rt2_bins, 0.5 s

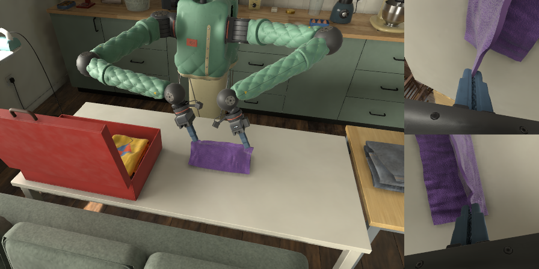R 807 125 915, 26 45 -85, 95 1 30, 3. L 803 346 916, 26 47 -84, -96 0 -30, 3. Base. Camera 1757 355 1739, -76 -16 -64, -21 98 1

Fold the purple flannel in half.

0 106 127 105 125 96 126 255 102 128 105 122 96 126 255 128 128 128
